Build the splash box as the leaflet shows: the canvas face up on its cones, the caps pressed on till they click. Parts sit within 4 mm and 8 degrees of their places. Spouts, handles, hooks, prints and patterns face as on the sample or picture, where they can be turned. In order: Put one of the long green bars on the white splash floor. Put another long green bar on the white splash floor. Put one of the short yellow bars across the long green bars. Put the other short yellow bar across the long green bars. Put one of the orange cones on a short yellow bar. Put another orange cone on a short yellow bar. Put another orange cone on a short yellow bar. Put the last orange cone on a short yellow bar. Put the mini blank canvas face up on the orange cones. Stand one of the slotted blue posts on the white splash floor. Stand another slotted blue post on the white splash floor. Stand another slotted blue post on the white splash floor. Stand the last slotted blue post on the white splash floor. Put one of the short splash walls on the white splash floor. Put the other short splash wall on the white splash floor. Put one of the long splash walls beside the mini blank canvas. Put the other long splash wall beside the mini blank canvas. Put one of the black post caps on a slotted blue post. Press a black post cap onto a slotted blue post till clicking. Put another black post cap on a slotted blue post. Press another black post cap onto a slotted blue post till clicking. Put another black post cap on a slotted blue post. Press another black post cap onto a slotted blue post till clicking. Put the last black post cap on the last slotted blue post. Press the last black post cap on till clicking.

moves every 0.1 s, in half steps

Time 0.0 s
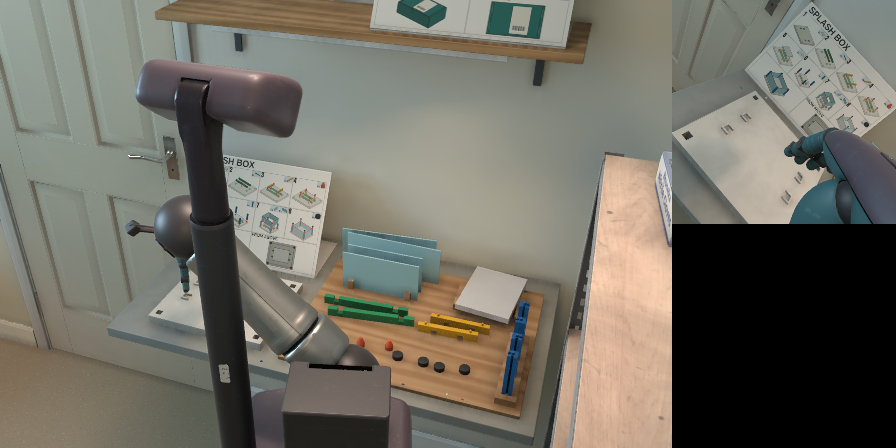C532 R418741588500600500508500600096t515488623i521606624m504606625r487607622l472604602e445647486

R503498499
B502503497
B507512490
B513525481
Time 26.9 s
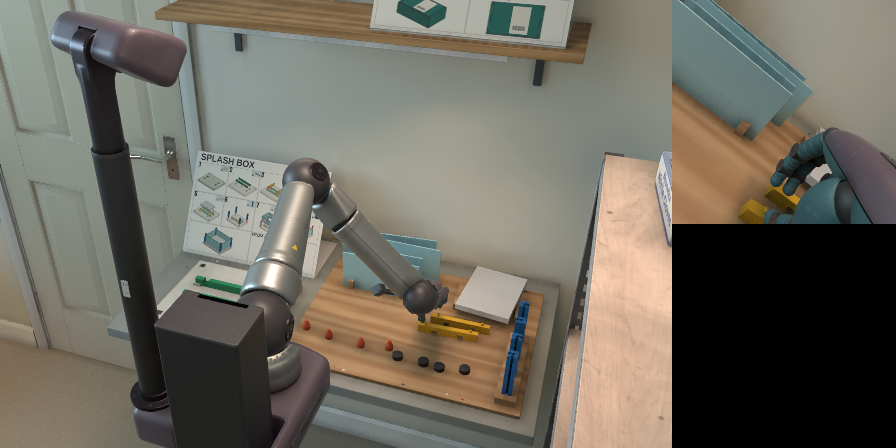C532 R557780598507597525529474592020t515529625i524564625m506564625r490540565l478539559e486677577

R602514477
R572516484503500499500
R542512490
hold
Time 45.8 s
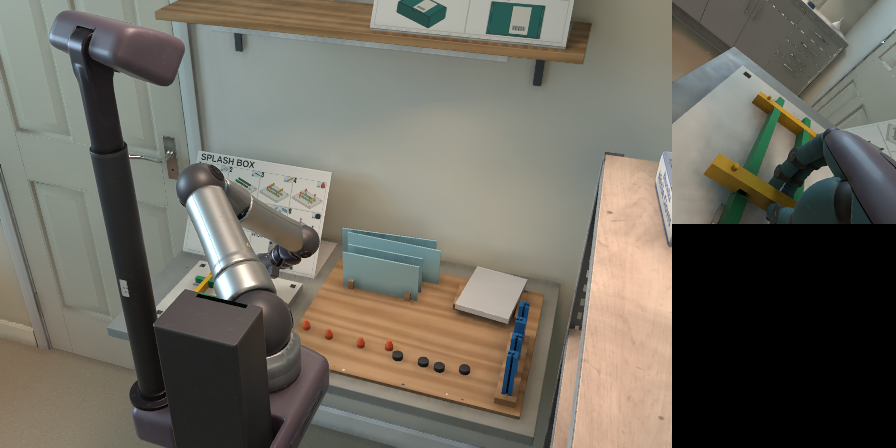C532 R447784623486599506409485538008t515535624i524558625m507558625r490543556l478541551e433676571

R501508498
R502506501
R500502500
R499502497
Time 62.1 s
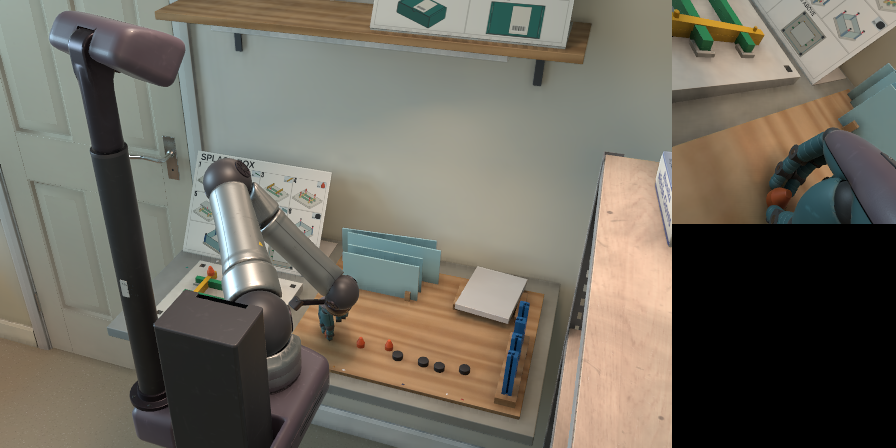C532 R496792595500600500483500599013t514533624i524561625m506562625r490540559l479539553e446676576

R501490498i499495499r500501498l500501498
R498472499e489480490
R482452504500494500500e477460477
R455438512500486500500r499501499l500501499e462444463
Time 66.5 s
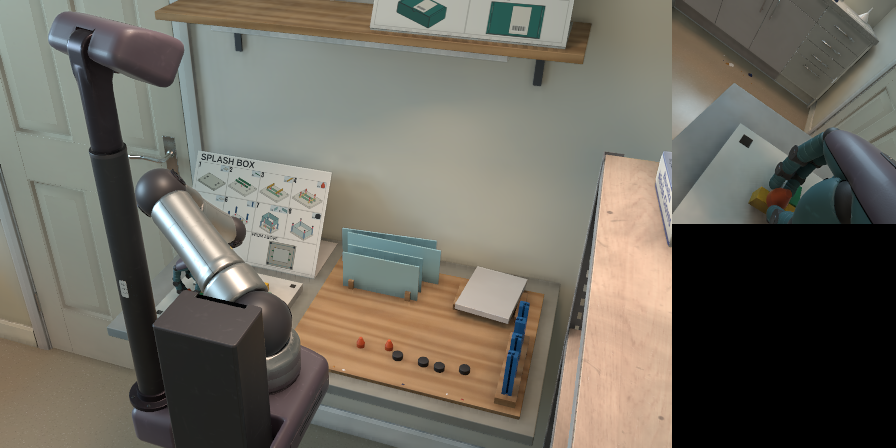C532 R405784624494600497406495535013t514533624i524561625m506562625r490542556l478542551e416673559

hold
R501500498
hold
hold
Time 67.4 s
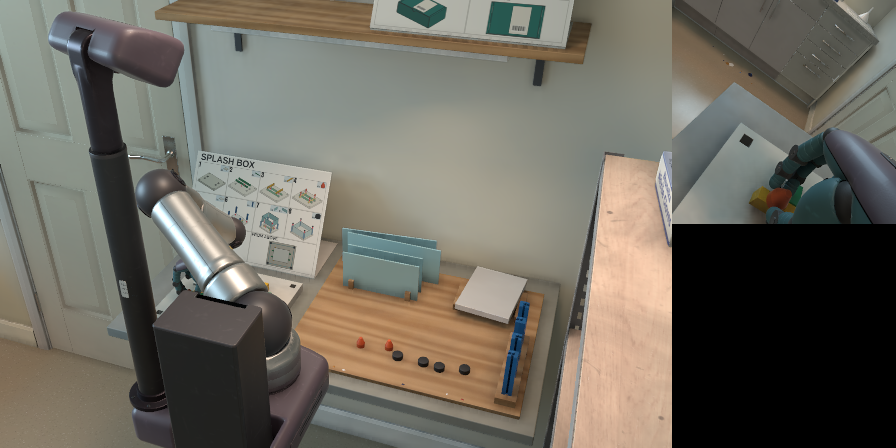C532 R405784624494600497406495535016t514531624i524562625m506563625r490542556l478542550e416673559

Rt501493500i500508500m500507500r500499504l501498502
Rt501495500i500506500m500504500l501498505
Ri500503500r500499507l500499504
R501494498r500499505l499501504
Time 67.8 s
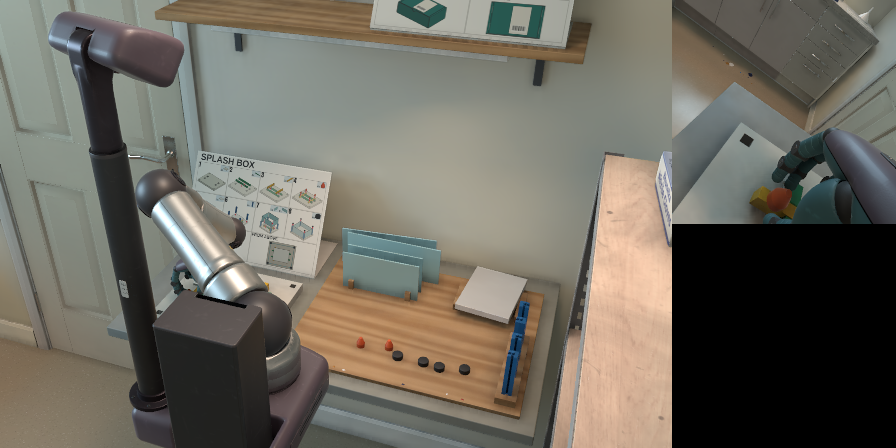C532 R405784624494600497406495535029t515525624i524569625m506569625r490541561l479540554e416673559

R501480498r500499504l500499504
R503462497500502500500r500500502l501499504
R508448495500512500500r500500502e494466476
R515442493500524500500t500498500i500501500m500501500
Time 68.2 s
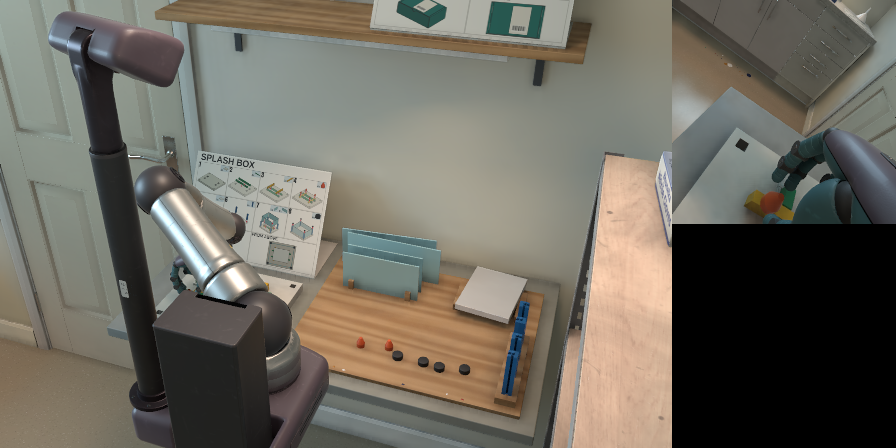C532 R406779624493600497407495537029t515525624i524569626m506569625r490540565l479539559e416670557

R530442487501536498500l500500501
R547442481501542498500
R577448470501548496500
R605458462501554496500e510440461
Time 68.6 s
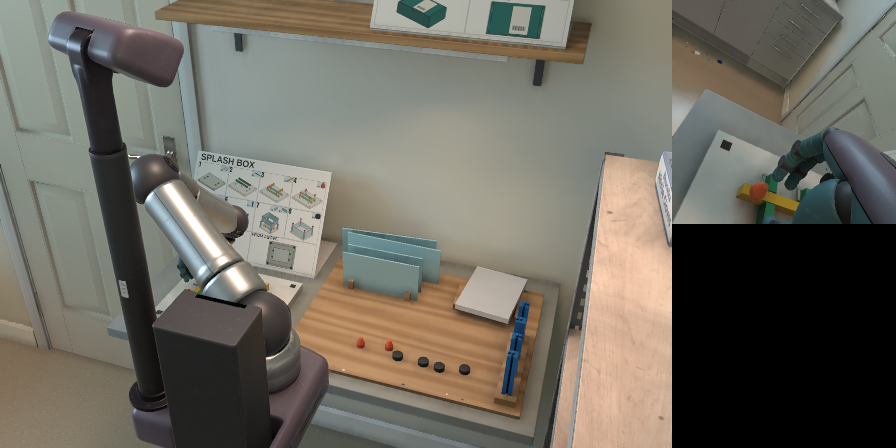C532 R413770622494600499418496557032t514523624i524570626m506570625r490540566l479539560e416660550

R630474453499558496500e515450471
R647490447499560496500e518464485
R654504445499558496500e521480501
R656512444499554496500e522494514
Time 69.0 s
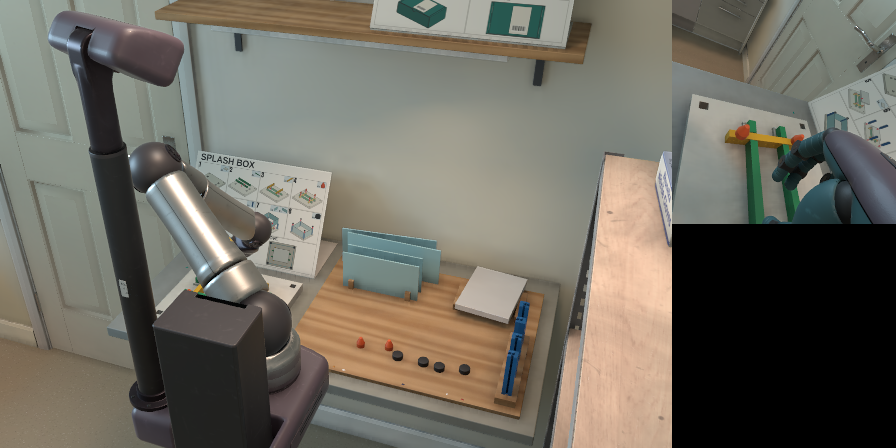C532 R436767614496600501442497581032t514523624i524570626m506570625r490540566l479539560e419652547

R658518445499550496500e526506529
R659522443499548497500e532516541
R659522443499544497500e539524552
R656524444499540497500e548532560
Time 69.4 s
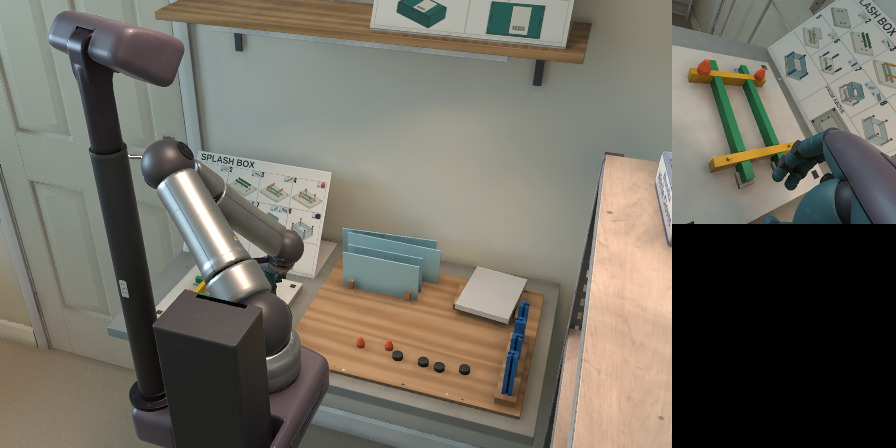C532 R459770606498600501464498593032t514523624i524570626m506570625r490540566l479539560e424654553

R656522444499536497500e559536566
R656524444499534497500e570542570
R656524444499530497500e584546573
R656526446499528497500e596550571
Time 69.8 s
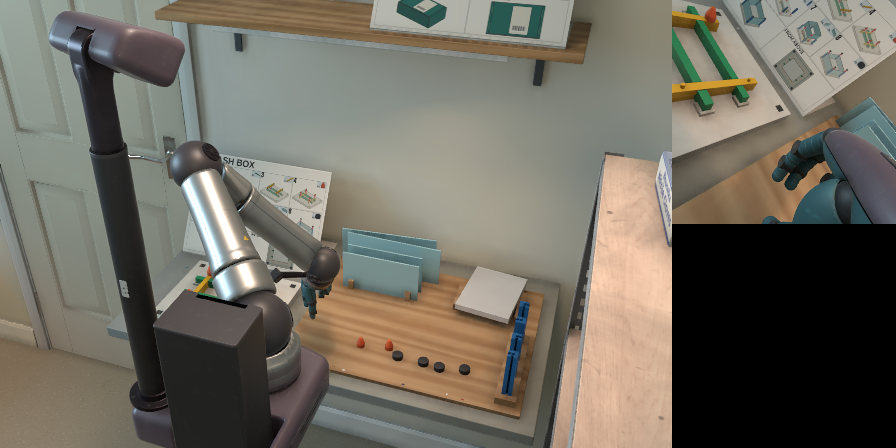C532 R485774597499600501484499599032t514523624i524570626m506570625r490540566l479539560e435661565

R644526450499524497500e601550562
R627528455498518499500e595550554
R596526463500512500500e579546541
R570524472500508500500
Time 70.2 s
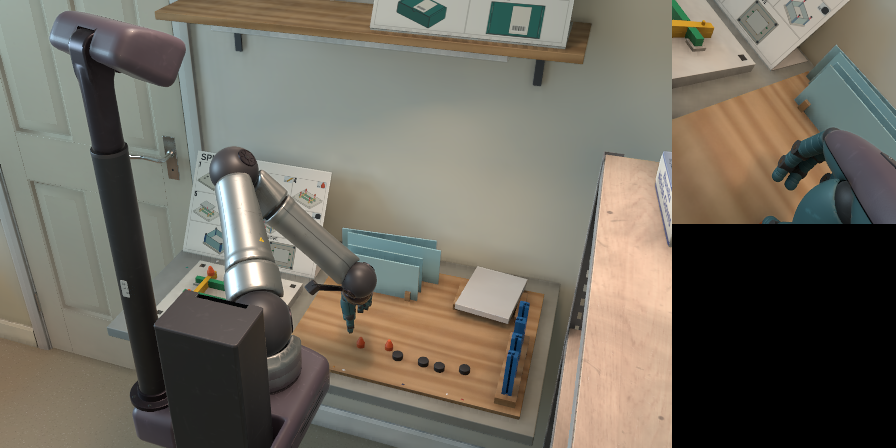C532 R509779589500600500498500600032t514523624i524570626m506570625r490540566l479539560e451669575

R540516485
hold
hold
hold
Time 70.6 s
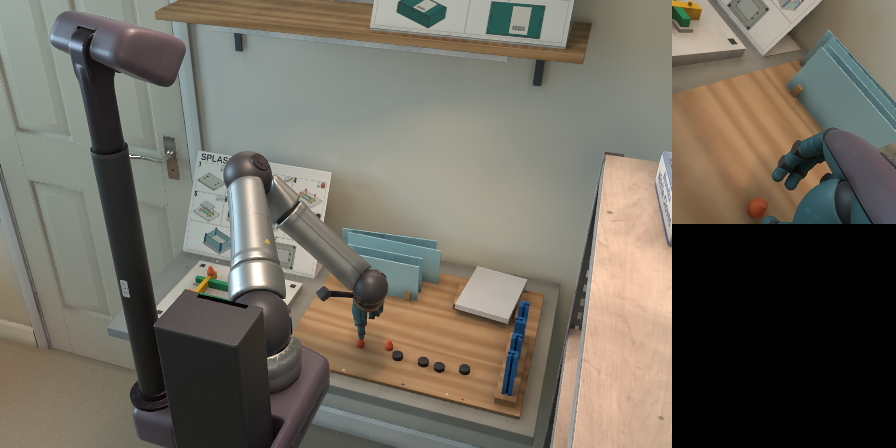C532 R515782587500600500500500600032t514523624i524570626m506570625r490540566l479539560e456672577

hold
hold
hold
R499500497
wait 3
R501510498
R501522498
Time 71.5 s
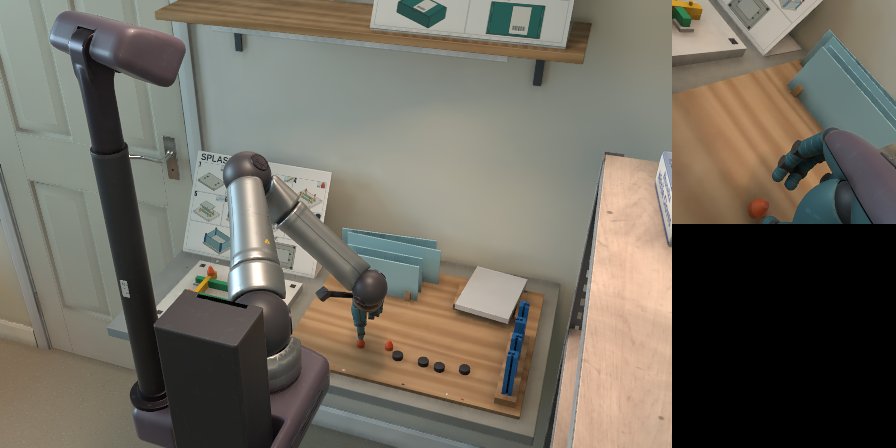C532 R515782587500600500500500600032t514523624i524570626m506570625r490540566l479539560e456673577

R501536498
R503544499
R501544496
R501538496
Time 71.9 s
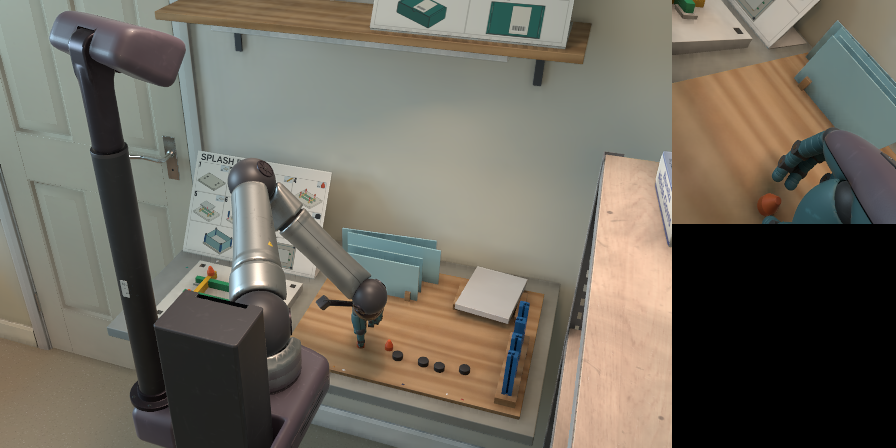C532 R515789587500600500500500600032t514523624i524570626m506570625r490540566l479539560e458678579

R501524498
R501512498
hold
Rt501506500i500493500m500495500
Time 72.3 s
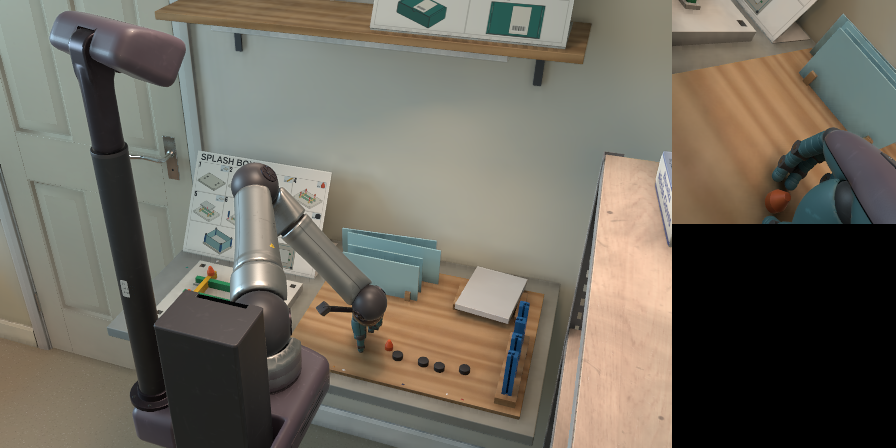C532 R515792587500600500500500600032t514523624i524570626m506570625r490540566l479539560e459681580

Rt501512500i500487500m500489500
Rm500489500
Rt500506500m500495500
Rt500500499i499498499m500500499
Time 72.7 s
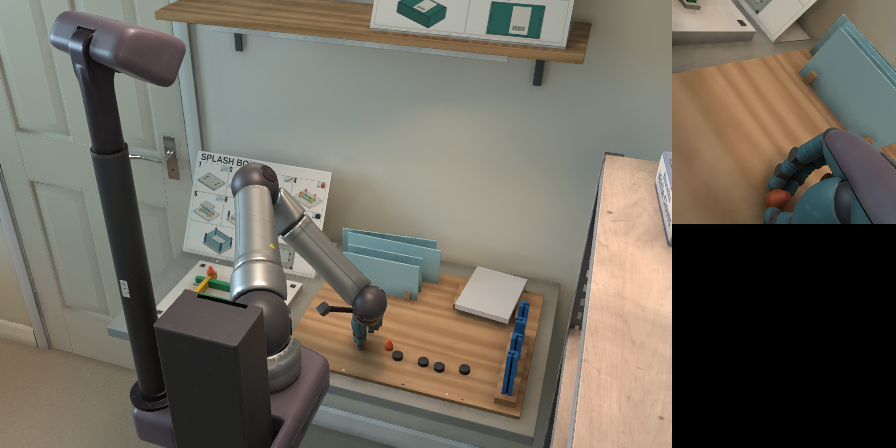C532 R515792587500600500500500600014t515531625i524560626m506561626r490540566l479539560e459681580

Rt500505498i499497499m500499499r500500499l500500499
Rt501510497i499495498m500496498r500500497l501500497
Rt501512497i499494498
Rm500495498r500500497
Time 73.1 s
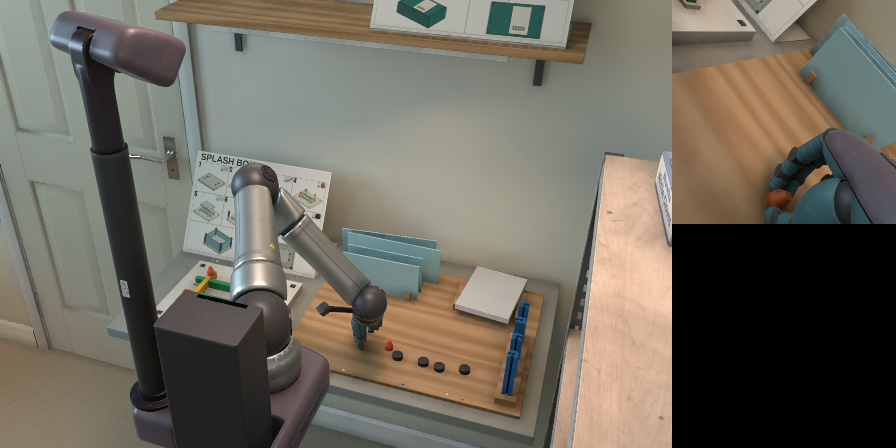C532 R515792587500600500500500600013t515532624i524559626m506561625r490540563l479539557e459681580

Ri499493498r500500497l501500497
hold
Rr500500497
Rr500500497l500500498
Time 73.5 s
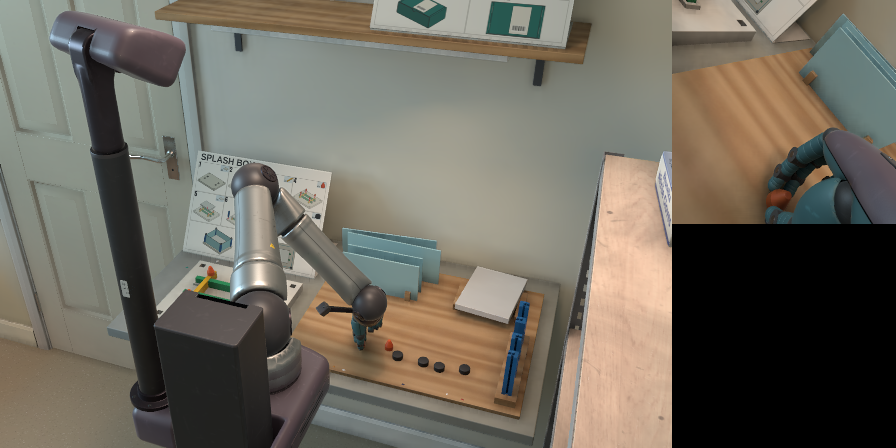C532 R515792587500600500500500600013t515532624i524559626m506561625r491540560l480539555e459681580

hold
hold
R497486501r499501498l500501498e486494497
R488474509500498500500
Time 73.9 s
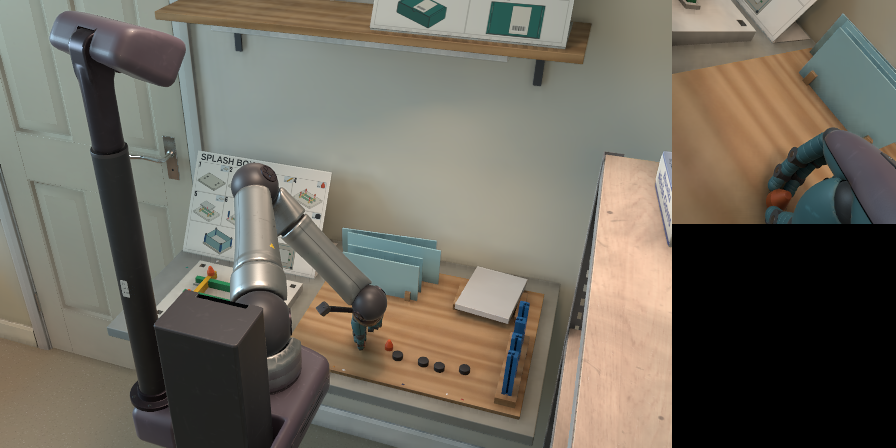C532 R515792587500600500500500600013t515532624i524559626m506561625r491540558l479540553e459680580

R468468524500492500500
R442468543500484500500
R415470565501472503500t502511497r500502499l500501499e435462474
R394470581501460503500e430464470
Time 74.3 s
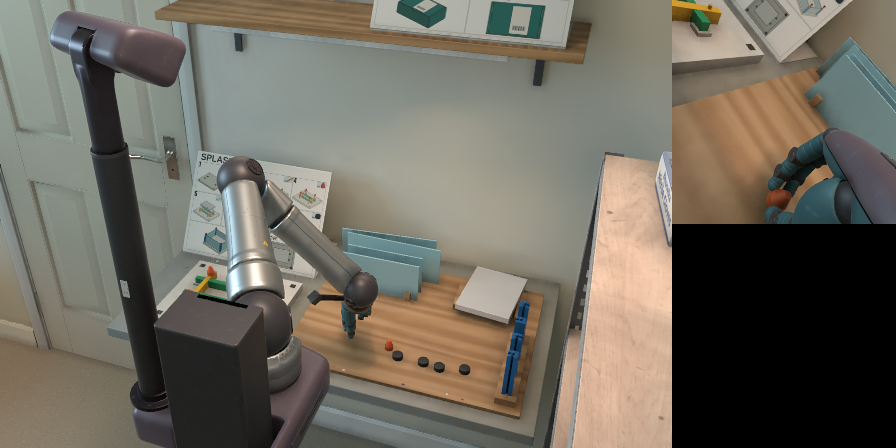C532 R507787593500600500492500600013t515532624i524559626m506561625r490541557l479541551e451675577

R379472592501450503500e432470469
R374474597502442505500e437476473
R371476598501438504500
R371476598501436504500
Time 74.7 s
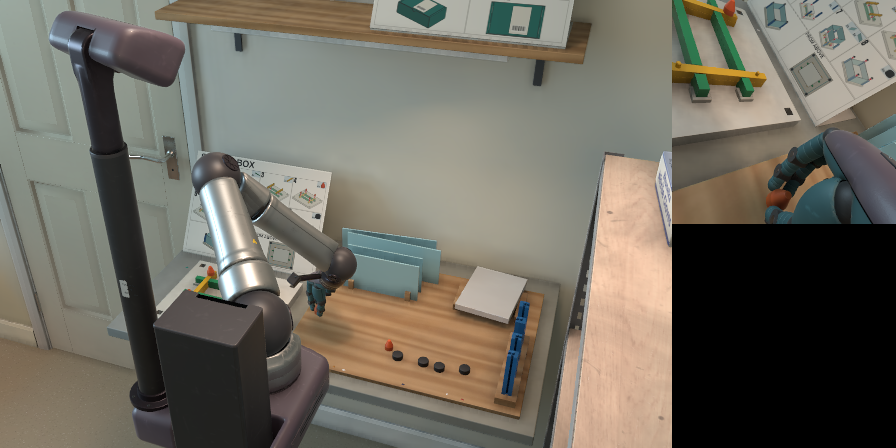C532 R489783607498600500466499594013t515532624i524559626m506561625r490542556l478541551e440670572

R370478600501438504500e464502487
R371480598501440504500e469514493
R379484592501450504500e474520497
R392488582501460504500e478526501
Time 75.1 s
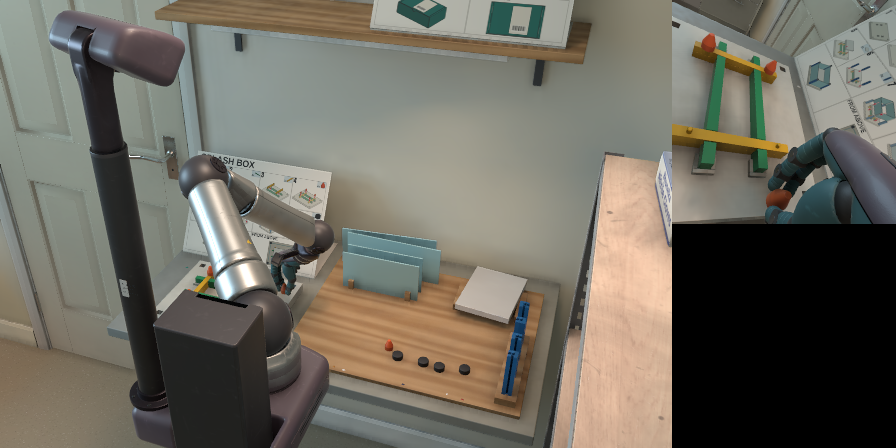C532 R464780626496600498432498574013t515532624i524559626m506561625r490542556l478541551e434671570

R415496563501474503500e484524503
R439502544501484503500
R466504524
hold
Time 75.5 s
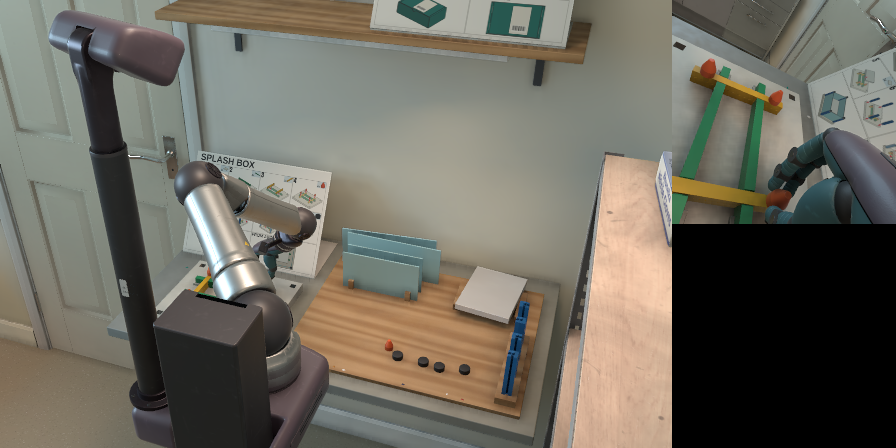C532 R452780636495600498424497565013t515532624i524559626m506561625r490542556l478541551e432675570

hold
hold
hold
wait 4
R503502497
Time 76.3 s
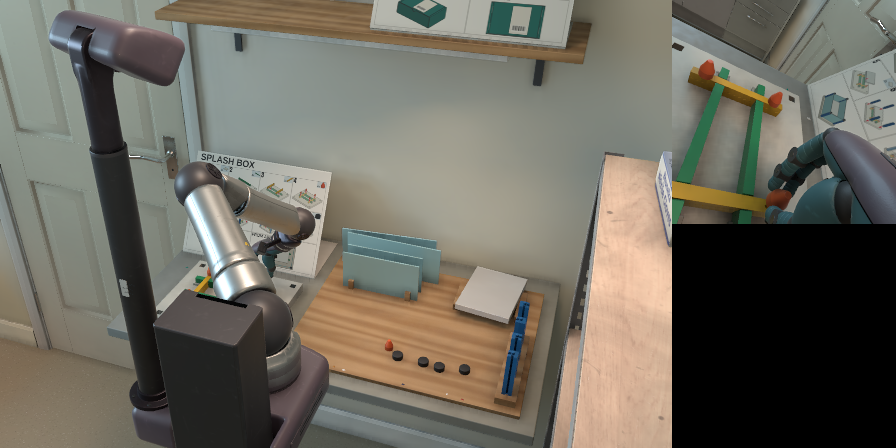C532 R452780636494600498424497565013t515532624i524559626m506561625r490542556l478541551e432675570

R503508497
R503510497
R501510496
R501506498
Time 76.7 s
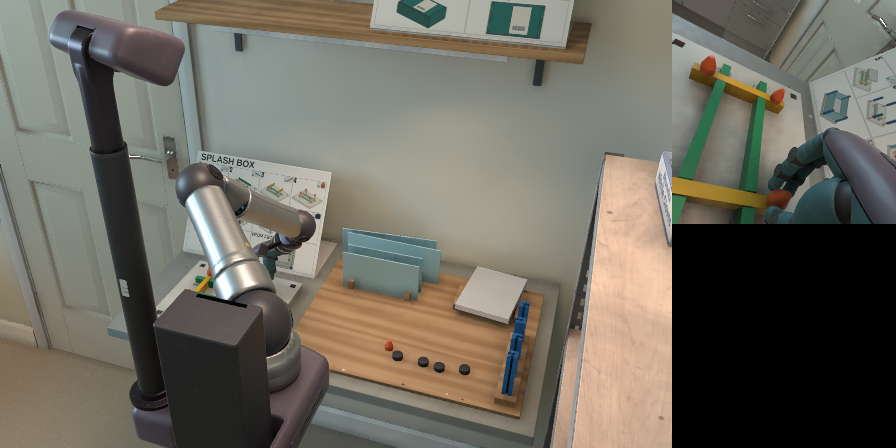C532 R452782636494600498424497565013t515532624i524559626m506561625r490542556l478541551e433676571

R498504499
R499502497t503511497r500501500
R499502496
R502500494
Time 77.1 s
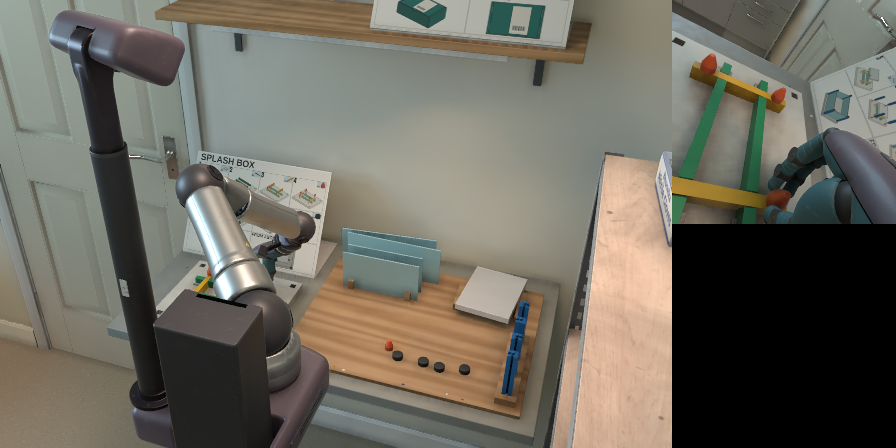C532 R452782636494600498424497565013t516532624i524559626m506561625r490543556l478541551e433676571

R503500497
R503504499
R501508498
R501508498
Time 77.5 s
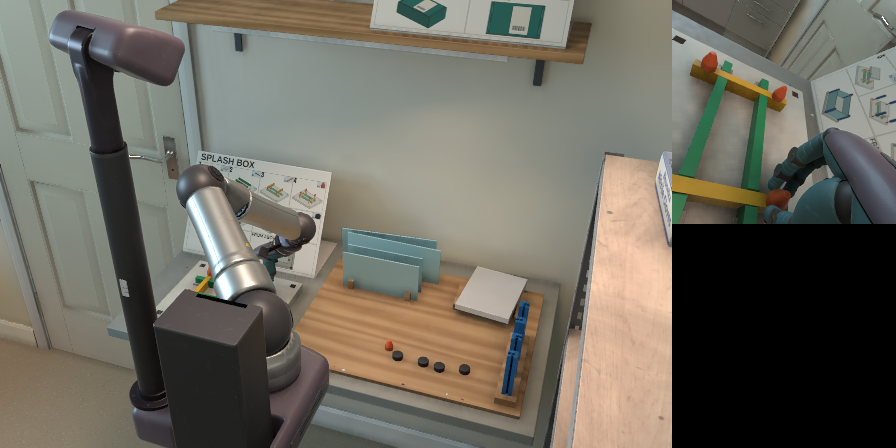C532 R452783636494600498424497565013t516532624i524559626m506561625r490543556l478541551e433677572

hold
hold
hold
Rt501508498i499495498m500497499
Rt500503500i500498500m500499500
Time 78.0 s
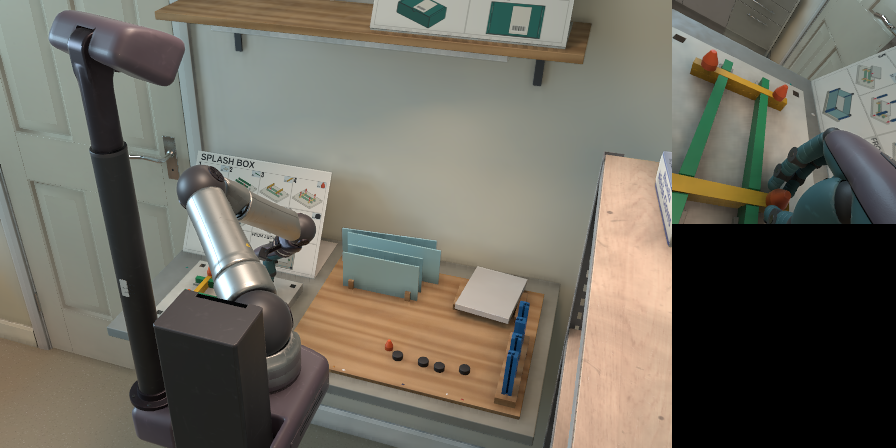C532 R452784636494600498424497565013t516532624i524559626m506561625r490543556l478541551e433677572

Rt500499500i500501500m500501500
Rt500497500i500503500m500503500
Rt500495500i500505500m500505500
Rt500492500i500511499m500508500r500498504l500499501
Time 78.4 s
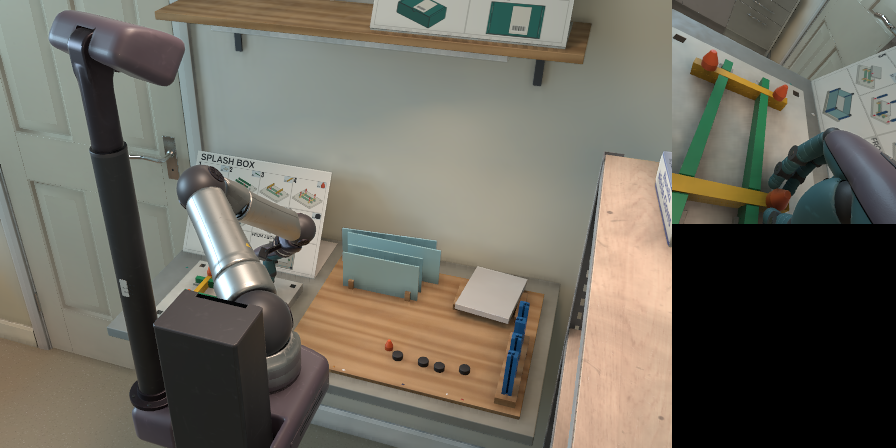C532 R452784636494600498424497565017t516530624i525561626m506563625r490543556l478541551e433677572

Rt499495500i499508499m500505500r500499503l500498505
Rt499498500i499504500r500498507l500499504
R501494498l501499506
R501480496r500500504
